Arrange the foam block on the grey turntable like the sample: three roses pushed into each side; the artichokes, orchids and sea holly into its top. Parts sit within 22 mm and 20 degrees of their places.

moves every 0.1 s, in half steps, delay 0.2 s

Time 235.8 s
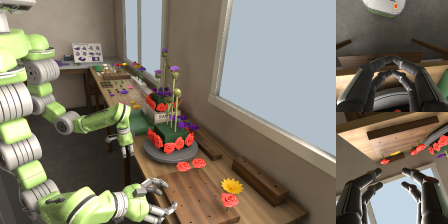C524 R500624368578537551463461584043t519470647i518530646m482530647r482470647e402639382 L457658487504599510469492595000t519507647i518494647m482493648r482507647e383623492

R410468400537536517500 L509454632470554472500t500497498i500507497m500508497r500493497
R401472408533534515500 L497446628480556462500m500507497
R395474416529532513500 L485442622488556457500m500506497
R392476425525530511500 L479440614493554456500r500494497
R394478436521528509500 L477442601498548457500
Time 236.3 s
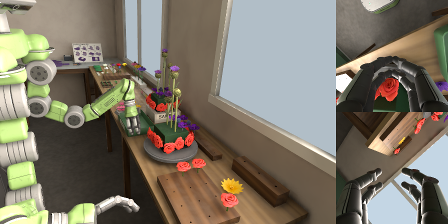C524 R476616341587534536497430571043t519470647i518530646m482530647r482470647e393637376 L460644520526594476521519596000t519507646i518495647m482494647r482506647e382624508

R406482449517524507500 L477450584501540460500t500497499m500506497
R422484460514518505500 L479458567501534467500
R444490474508512504500 L484470546501524477500i500505497
R473496487 L491486521502510489500r500495497
hold
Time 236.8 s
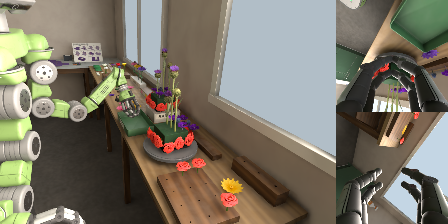C524 R453612328591534523515420558043t519470647i518530646m482530647r482470647e385636375 L455631540544581462557507582000t519507647i518495647m482494647r482506647e380621519

R501500502500500500500 Lt500497498i500505498m500505497
R501500502 L499500498500500500500r500495498
Li500505498
L497500500t500498499 B500501501
B502506503
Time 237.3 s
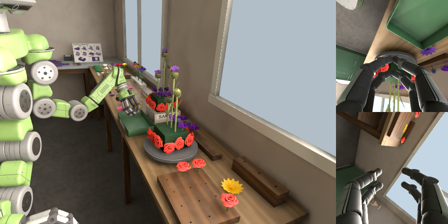C524 R452612328591534523516420558043t519470647i518530646m482530647r482470647e385636375 L455631541545581462558505581000t519507646i518495646m482494646r482506646e380621519

B504513508
B507522512
B509529517
Li500504498m500504498 B511536520
Lr500496498 B512542524
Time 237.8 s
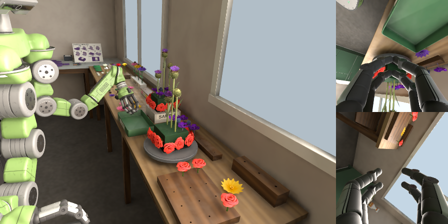C524 R457612339590534526513420558043t519470647i518530646m482530647r482470647e388636385 L452631553546581464555505583000t519508646i518495646m482494646r482506646e378621529

B514548527
B515553531
B517558534
B518562536
Lt500498499 B518566537
